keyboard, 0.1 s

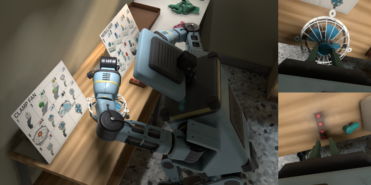R 130 1228 1454, 0 100 1, 39 -1 92, 27. L -63 1099 1123, 0 100 0, 34 0 94, 39. Base. Camera 1303, 5 68 73, 100 -8 0

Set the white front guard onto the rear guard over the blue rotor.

L> d2 f6 x39
